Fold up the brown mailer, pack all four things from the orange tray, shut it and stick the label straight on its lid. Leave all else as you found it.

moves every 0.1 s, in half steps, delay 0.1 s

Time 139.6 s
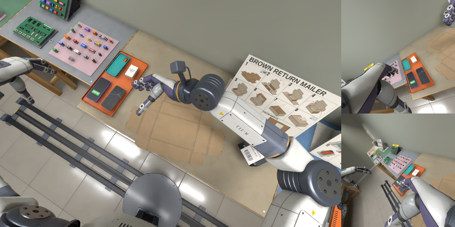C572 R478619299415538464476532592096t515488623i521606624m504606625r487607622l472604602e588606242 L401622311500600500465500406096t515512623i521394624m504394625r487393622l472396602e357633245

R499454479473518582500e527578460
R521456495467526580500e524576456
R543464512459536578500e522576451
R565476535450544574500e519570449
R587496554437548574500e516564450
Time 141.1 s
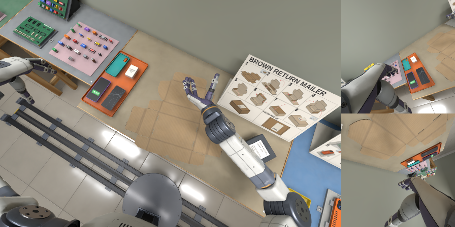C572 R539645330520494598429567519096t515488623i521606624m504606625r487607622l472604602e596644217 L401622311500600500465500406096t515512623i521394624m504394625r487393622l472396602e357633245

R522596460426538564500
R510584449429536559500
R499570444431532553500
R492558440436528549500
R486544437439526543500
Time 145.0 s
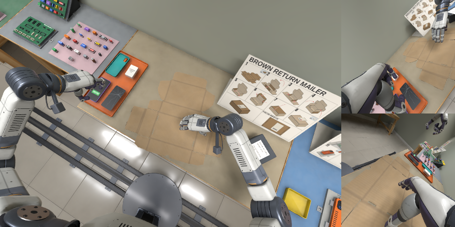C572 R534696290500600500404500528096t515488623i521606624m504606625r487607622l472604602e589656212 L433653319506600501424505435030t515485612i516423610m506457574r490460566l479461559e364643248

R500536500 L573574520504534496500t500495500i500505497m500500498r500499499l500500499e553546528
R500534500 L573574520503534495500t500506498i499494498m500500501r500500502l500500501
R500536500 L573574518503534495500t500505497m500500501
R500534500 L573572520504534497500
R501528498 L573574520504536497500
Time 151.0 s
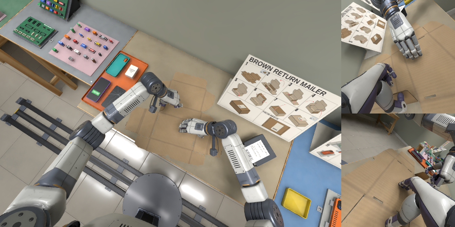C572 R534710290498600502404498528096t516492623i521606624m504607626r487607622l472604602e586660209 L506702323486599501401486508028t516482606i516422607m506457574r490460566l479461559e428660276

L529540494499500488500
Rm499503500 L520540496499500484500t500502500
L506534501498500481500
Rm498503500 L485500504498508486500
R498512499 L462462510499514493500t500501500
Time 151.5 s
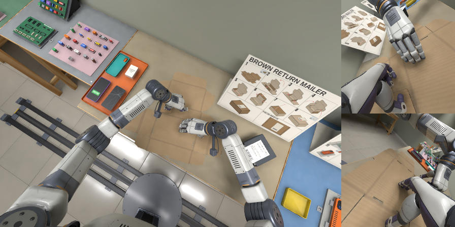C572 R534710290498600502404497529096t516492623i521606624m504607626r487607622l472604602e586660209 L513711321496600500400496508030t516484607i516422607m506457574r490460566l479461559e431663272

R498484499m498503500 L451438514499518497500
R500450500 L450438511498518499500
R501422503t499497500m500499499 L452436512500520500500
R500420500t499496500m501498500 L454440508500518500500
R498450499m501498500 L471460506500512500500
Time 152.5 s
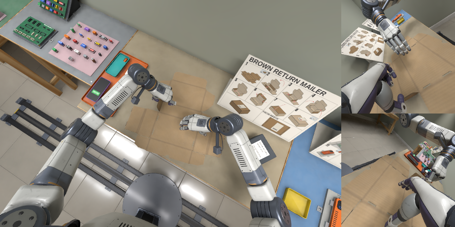C572 R534695290500600500404500529096t515488623i521606624m504607625r487607622l472604602e589656212 L498692324500600500404500529030t516485607i516422607m506457574r490460566l479461559e420657278

L499500497
hold
hold
hold
Lt500500501i500499502m500500501
Lt501504508i500493510m499499512r500501505l500500501
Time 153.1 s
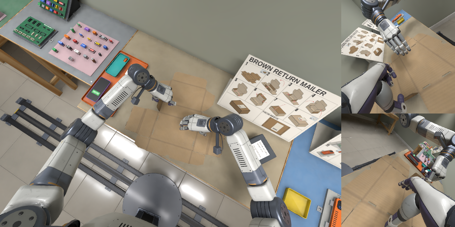C572 R534695290500600500404500528096t515488623i521606624m504607625r487607622l472604602e589656212 L498692324500600500404500529030t516485607i516422607m506457574r490460566l479461559e420657278

Lt503513514i502483516m498488532r499499525l501502514
Lt499522514i504479513m498460546r496473549l499491538
Lt498521507i505485506m499442535r496439547l493458546
L501500498t499513502m500459517r498441526l491438527
Lt500505500i502496500m500478501r501467505l495451504
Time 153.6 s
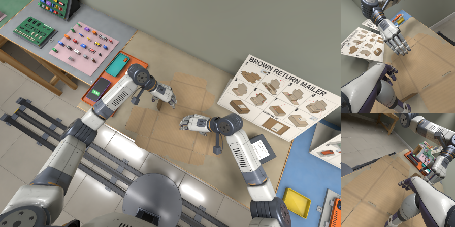C572 R534695290500600500404500528096t515488623i521606624m504607625r487607622l472604602e589656212 L498692324500600500404500529090t515509623i520397625m504409625r486418623l475436608e420657278

Lt500502499m500490499r501486498l500477494
Lr500493498l501490495
Lt499501500m500496500
hold
Ri499500500m500493500r500499500
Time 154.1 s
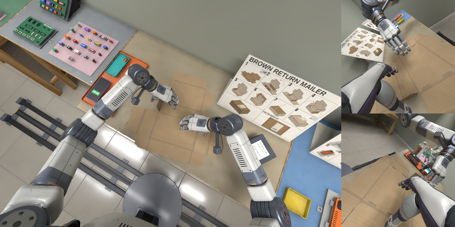C572 R534695290500600500404500528096t515488623i521606624m504607625r487607622l472604602e589656212 L498692324500600500404500529096t515512623i521396625m504394625r487394621l472396602e420657277

Ri497500500m500466494r500480501l501492504
Ri495500500m501444473r501448487l503463506
Rm502451457r502438457l507439486
Rm498474462r502461448l506449460
Rm500490479r501488463l504476457
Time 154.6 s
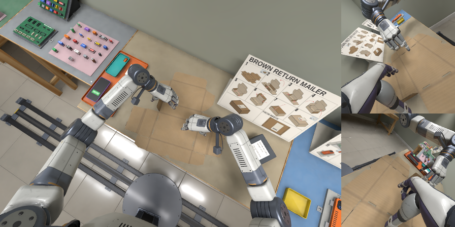C572 R534695290500600500404500528072t515488623i518601626m505548591r489543592l477550598e589656212 L498692324500600500404500529096t515512623i521396625m504394625r487394621l472396602e420657277

Ri498503499r501499488l500497472
Rm501500494r500500498l500500492
Ri499502499r500500498l501500498
Rr500501497l501500498
Rr500500498
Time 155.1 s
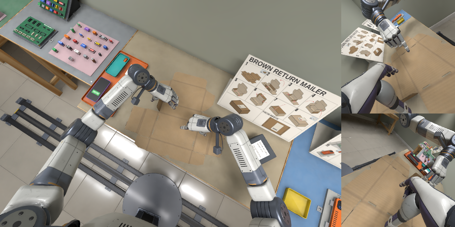C572 R534695290500600500404500528072t515488623i515605624m506544575r490540568l479539562e589656212 L498692324500600500404500529096t515512623i521396625m504394625r487394621l472396602e420657277

R497502496502508501500t500511501i500485501r500500499l500500498 L496502503500502500500t500491501i500505500m500505500r500506500l500503502
R490502488505522503500i500482498r500500499 L489506504498510499500
R487502480507532504500t500512500i500485494 L486508506498514499500t500492501m500505500r500506500l500503502
R486500480509536504500t500510496i501487483 L486510506500516500500t500494500m500505500r500506500l500504502
R487500480509536504500t500512489i500495491e511514450 L488512505502514501500t500494500i500496498m500505500r500506500
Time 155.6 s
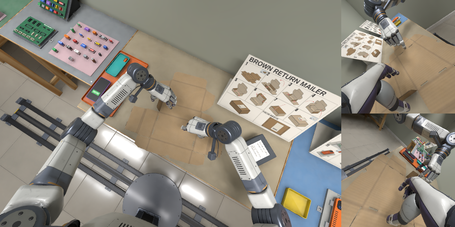C572 R532695287498600504410497544048t515501624i515585620m506544574r490540566l479539559e591658206 L496693325500600500406501535085t515502624i521405627m504399625r487401621l472399604e420657278

R486502480509536504500t500512484i500497493e508514453 L491516505500510500500t500495500i500492498m500505500r500506500l500503501
R486502480509536504500t501509493i500497498 L494516504500506500500t500494500i500491498m500505500r500506500
R485502481509536504500t500509502i502488494m500500498r500501498l500501498 L497514501t500494500m500505500r500506500l500499500
R485502481509536504500t500500498i500500498m500499500r500501500l500501500 L498512499t500495500m500505500r500506500l500509503
R484502479509534504500t500504493i500498498m500499500r500500499 L500512500t500495500m500505500r500506500l500515504
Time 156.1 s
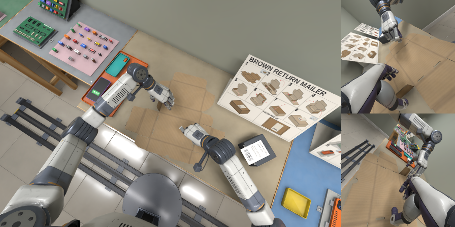C572 R528695282497599513430489570025t516518614i517572607m506544573r490541565l479539558e591663194 L494697326500600500409500542075t515493624i521398626m504408625r487411621l472402606e421656279

R486502480509534504500t500497495i499505501m500500501r500500501l500500501 L500512500t500496500m500505500r500505500l500502501
R485502481509536504500t500497497 L500512500t500496500m500505500r500505500l500506500
R485502481509536504500r500500501 L498512499t500496500m500505500r500505500
R483502480509536504500 L500512500m500505500r500505500
R485502481509536504500i500501500 L500512500t500497500m500505500r500505500l500506500
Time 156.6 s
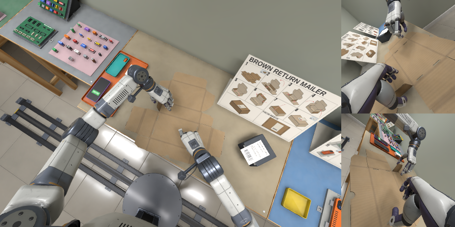C572 R524696277498598521456480588030t516516607i516578608m506544574r490540566l478539559e583671182 L494700326500600500409500541065t515487624i521398626m504416625r487419621l472417609e421657278

R485502481509536504500 L500510500t500497500m500505500r500505500l500507500
R485502481508536502500 L500510500t500497500m500505500r500505500l500507500
R486504480508536502500 L500512500t500497500m500505500r500505500l500506500
R485502481509536504500 L500512500t500502500m500505500r500505500l500506500
R485502481509536504500 L500512500t500503500m500505500r500505500l500506500
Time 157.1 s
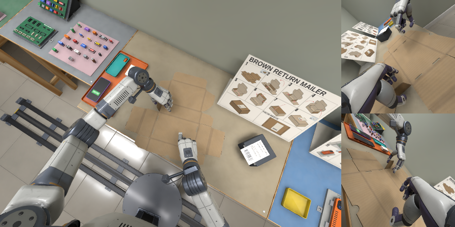C572 R520696273503596529488472595030t516516607i516578608m506544574r490540566l478539559e566681169 L494703326500600500409500541057t515483624i521398625m504424625r487427621l472427609e421658278

R483502480510536503500 L500512500m500505500r500504500l501506500
R483502480508536502500 L500512500m500505500r500504500l501505500
R483502480507536504500e424504465 L500512500m500505500r500504500l500505500
R485502481507536504500e445500475 L500512500m500505500r500504500l500504500
R489502486508528502500e467500486 L500510500m500505500r500505500l500504500
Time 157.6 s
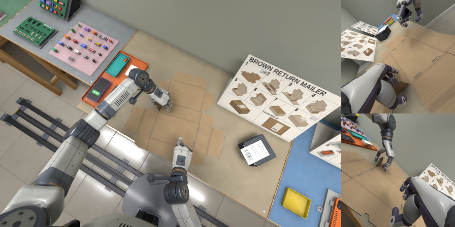C572 R516696268509594534520465591030t516516607i516578608m506544574r490540566l478539559e544684158 L494706326500600500409500541056t515486624i521398625m504432625r487434621l472436609e422658277

Lm500505500r500504500l500504500
Lm500505500r500505500l500504500
R500500500500500500500 Lm500505500r500505500l500504500
Lm500505500r500505500l500504500
Lm500505500r500505500l500504500
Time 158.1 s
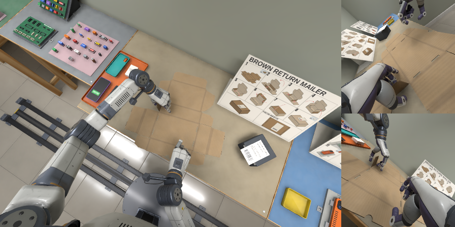C572 R515697266512593536529462588030t516516607i516578608m506544574r490540566l478539559e539684156 L494707326500600500409500541052t515486624i521398625m504440625r487442621l472442609e422659277

Lm500505500r500505500l500504500
Lm500505500r500505500
Lm500505500
Lt500493499i500501500m500501499r500486501l499487501
Lt501480497i500508502m500503498r500478500l500478500
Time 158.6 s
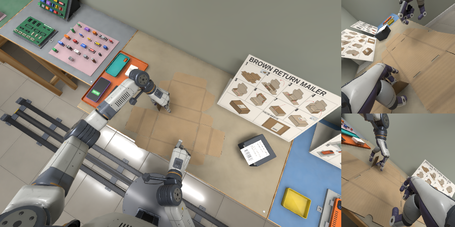C572 R515697266512593536529462588030t516516607i516578608m506544574r490540566l478539559e539684156 L494707326500600500409500541048t515486624i521398626m504448625r487448622l472446609e422659277

Lt500493500i500502499m499502500r500504500l500501500
Lt500497501r500507499l501508499
Lt499499501i500498498l502508499
Li500503499r501507499l502507500
Lt500496500i500506500r500505500l501505500
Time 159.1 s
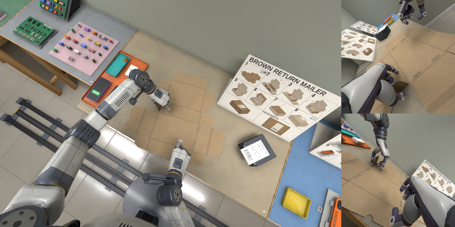C572 R515697266512593536529462588030t516516607i516578608m506544574r490540566l478539559e539684156 L494707326500600500409500541032t515474624i521403625m504450625r487443621l472442609e422659277

Lt500497500i500506500r500505500
Lt500496500i500506500
Lt500496500i500506500
Lt500496500i500506500
Lt500496500i500506500
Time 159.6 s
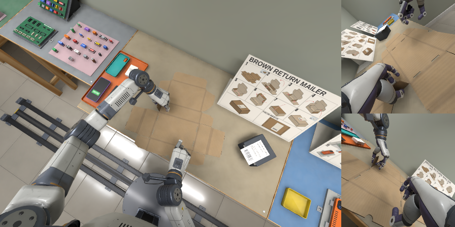C572 R515697266512593536529462588030t516516607i516578608m506544574r490540566l478539559e539684156 L494707326500600500409500541022t515468624i521413625m504450625r487449622l473447609e422659277

Lt500496500i500506500
Lt500496500i500505500
Lt500501500i500505500
Li500505500
Li500505500
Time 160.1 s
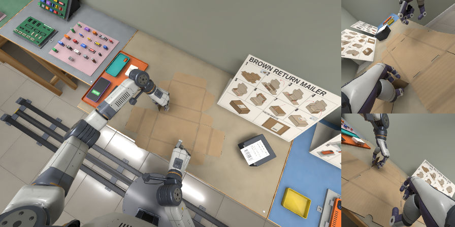C572 R515697266512593536529462588030t516516607i516578608m506544574r490540566l478539559e539684156 L494707326500600500409500541015t515465624i521422625m503449625r487449621l473447609e422659277

Li500505500
Li500504500
Li500504500
Li500504500
Li500504500
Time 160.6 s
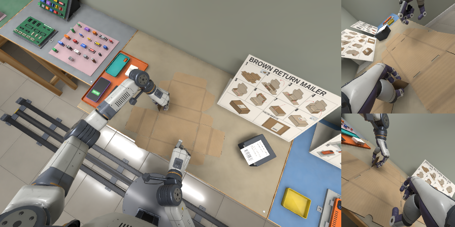C572 R515697266512593536529462588030t516516607i516578608m506544574r490540566l478539559e539684156 L494707326500600500409500541012t515466624i521429625m503450625r487449621l473447609e422659277

Li500504500
Li500504500
Li500504500
Li500504500
Li500504500
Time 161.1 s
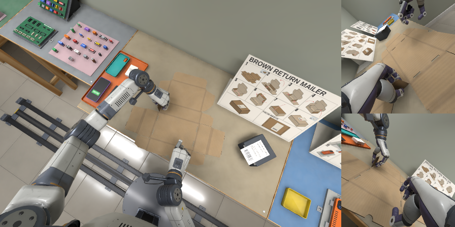C572 R515697266512593536529462588030t516516607i516578608m506544574r490540566l478539559e539684156 L494707326500600500409500541009t515466624i521436625m503450625r487449621l473447609e422659277

Li500504500
Li500505500
Li500505500
Li500505500
Li500505500
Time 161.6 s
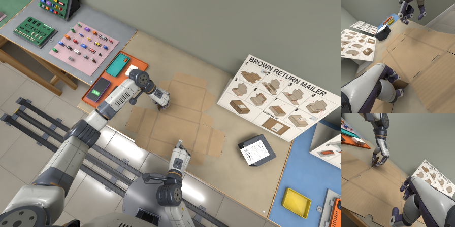C572 R515697266512593536529462588030t516516607i516578608m506544574r490540566l478539559e539684156 L494707326500600500409500541005t515466624i521443625m503450625r487449621l473447609e422659277

Li500505500
Lt500497500m501501500
Lt502481494i500508496m501505498
L501500503t504468486i499515492m501509495r500502500l500501500
L499500515t505464481i499518490m501512494r500504500l500504500
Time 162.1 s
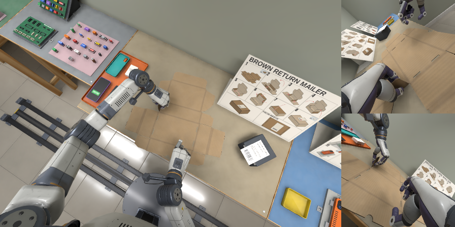C572 R515697266512593536529462588030t516516607i516578608m506544574r490540566l478539559e539684156 L494707326500600500409500541000t516462624i521448625m504450625r487449622l473447609e422659277

L497500528500502500500t504467482m501512493
L497500532i500520490m502513492r501506497l500503500
L501498534500502500500m503513493r502506497
L506498532500502500500
L509498531500502500500
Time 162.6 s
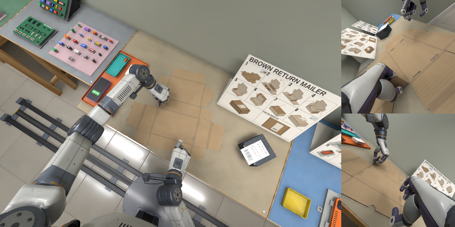C572 R515697266512593536529462588030t516516607i516578608m506544574r490540566l478539559e539684156 L494707333500600500410500543000t516461623i520448625m503451625r488453621l472451609e427655280

L510500529500502500500r501503498
L511500528
L507500517
L504498506502500501500
hold
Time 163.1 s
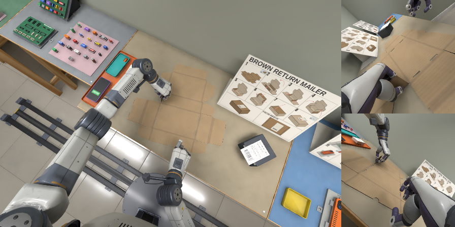C572 R515697266512593536529462588030t516516607i516578608m506544574r490540566l478539559e539684156 L496707339500600500410500544000t516461623i520448625m503451625r488453621l473451609e435649285

hold
hold
R509522513500498500500e539502521 L500484500t503468483m502513492r500502499
R517544529500494500500e559500534 L500464500
R524556537500494500500e550500529 L499454502
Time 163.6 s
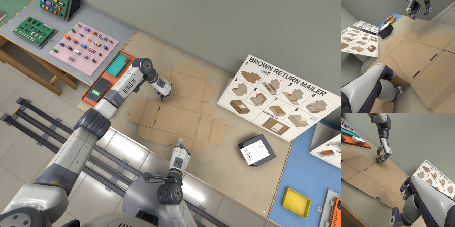C572 R516700268512593536528462588030t516516607i516578608m506544574r490540566l478539559e542684157 L496705339500600500410500544000t516460623i520448625m504451625r488453621l473451609e435649285

R522554533499494502500 L500458500
R512544521 L498474499
R504534515500498500500 L500488500
R502520519
R505508525
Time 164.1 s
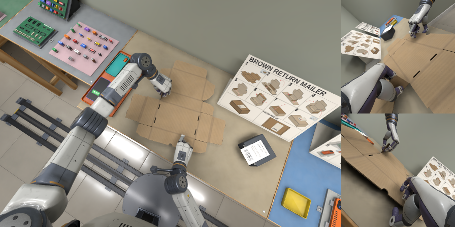C572 R519712275510593536525463589030t516516607i516578608m506544574r490540566l478539559e549684162 L496697339500600500410500544000t516461623i520448625m505451625r488453621l473451609e432648286

R506502528
R507502526 L500504500
R505502516 L500518500
L500534500
L500542500
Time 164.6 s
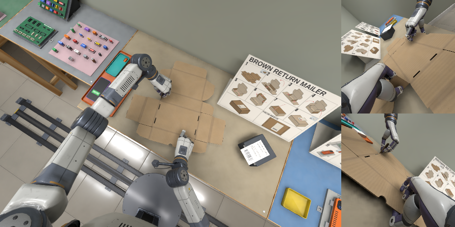C572 R521712280510593536525463590031t516515607i516578608m506544574r490540566l478539559e549685167 L496700339500600500410500544000t516461623i520448625m505451625r488453621l473451609e433648285

L502540501
L502524501
L500508500t502468483m500514491r500503499
hold
hold
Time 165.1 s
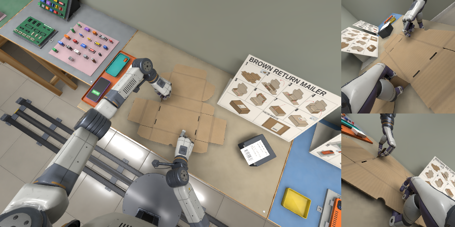C572 R521712280510593536525463590031t516515607i516578608m506544574r490540566l478539559e549685167 L496706339500600500410500544000t516461623i520448625m505451625r488453621l473451609e435649285

Rt499500500 Lt500480490i499515493m501511494
Lt500491497i500505498m501504498r500501500
Lt501501500i501499500m501499500r500499500l500499500
Lt501502500i503496501m502497500r500498499l500496500
Lt500504500i501494501m500497499r499494500
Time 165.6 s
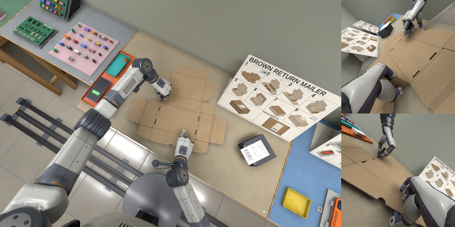C572 R521712280510593536525463590031t516515607i516578608m506544574r490540566l478539559e549685167 L496706339500600500410500544000t516463624i519447625m504450626r487452621l473451609e435649285

Lt500513500i501484500m500478499r500475502l498478501
Rt500501500 Lt500528500i501472500m500472501r498467501l500474501
Lt500535501i501467500m500465501r499467500l500466499
Lt500533500i500468500m500465501r501464499l499470495
R501502503 Li500480499m500476499l500481494
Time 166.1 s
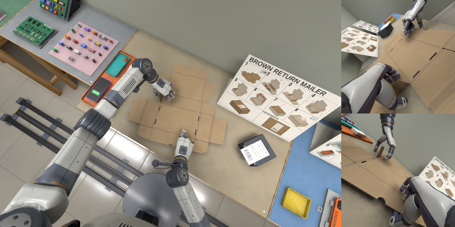C572 R521712280510593536525463590030t516516607i516578608m506544574r490540566l478539559e549685167 L496706339500600500410500544068t516496625i521412626m504414626r485414623l471413610e435649285

Lt500510498m500486498l502490495
L498500490500496500500t499504499i500496499m500495499l502494497
L494498463500488500500l500494497
Rt499500499 L488496438500480500500l499494497
L491496424500478500500l499496498
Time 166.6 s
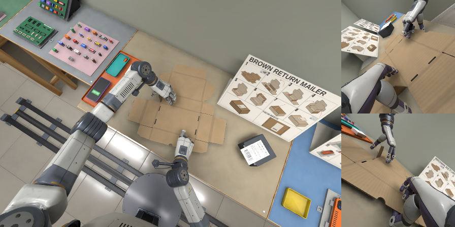C572 R521712280510593535525463590031t516516607i516578608m506544574r490540566l478539559e549685168 L496706334500600500408500539096t515512623i521397625m504394625r487394622l472398604e431652282

L500498424498482499500
L510506429498488499500
L517514439500492500500
L512522461500496500500
L506526483
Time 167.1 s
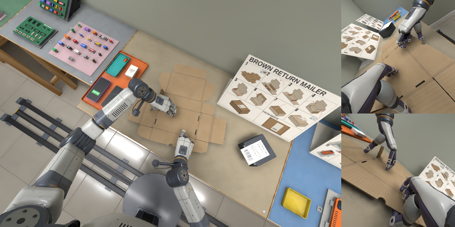C572 R521712280510593536525463590030t516516607i516578608m506544574r490540566l478539559e549685168 L497707316500600501404500527096t515512623i521396625m504394625r487394622l472396602e416664270

L501528498
L501532498
L498528499
L498524499
hold
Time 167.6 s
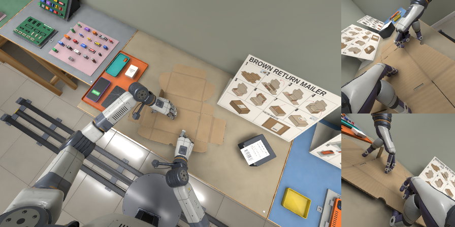C572 R521712280510593536525463589030t515516607i516578608m506544574r490540566l478539559e549685168 L497710315503600501404503526096t515512623i521396625m505395624r487394622l472396602e416666268

Lt501500500m499498502
hold
R504494506497498501500
R505486512493496501500
R509476518489498504500t501500499 Lm498497501
R507470521487500505500 Lt500499500
R505470525484500505500e507498550
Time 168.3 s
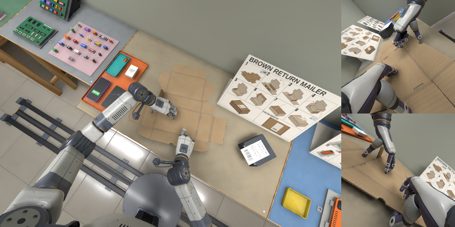C572 R522710282509594532524467591031t516515607i516578608m506544574r490540566l478539559e551685171 L497710315503600501404503526096t515512623i521396625m504394625r487394622l472396602e416666268

R506470529484500505500e518494563
R507474535482500505500e526490573
R509478540480500504500t500501499e519488574 Lm500497502
R510484543479500505500e517484578
R510488547479500507500t500502499e523478580
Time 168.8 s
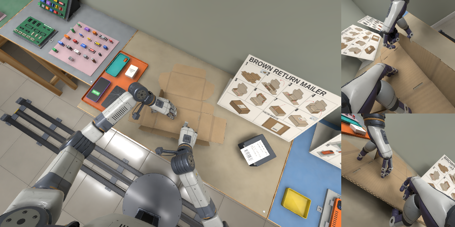C572 R523704288505598518525482595031t516515607i516578608m506544574r490540566l478539559e555684186 L497710315503600501404503526096t515512623i521396625m503394625r487394622l472396602e416666268

R512496548477500506500e526474582
R512502548477500506500e524470579
R513508546479500505500e513472569 Lt500499500
R512514544479502505500t501502498
R509518540482502505500 Lt500498500m501498500
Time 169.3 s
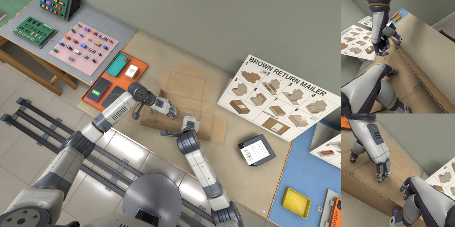C572 R526703297500600499525501597031t516515607i516578608m506544574r490540566l478539559e560677205 L497710315504600501403504526096t515511623i521396625m503393626r487394622l472396602e416666268

R509522536484500505500 Lt501497500m501498500
R509524531487500503500
R507520521 L502524496
R500492491510500498500t499501499 Lm501499501
R496466458525500495500 Lt500498501m502500501
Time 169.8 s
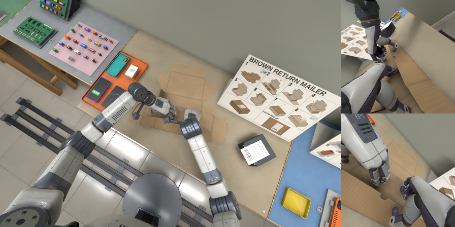C572 R527707303497599487525513596031t516515607i516578608m506544574r490540566l478539559e558674213 L497710315503600501403503526096t515510622i521396625m503392625r487394622l472396602e416666268

R496454436533502492500
R501454425533500492500e519526407
R514454436528492494500t500499500
R531456455519484498500
R533472474511476501500
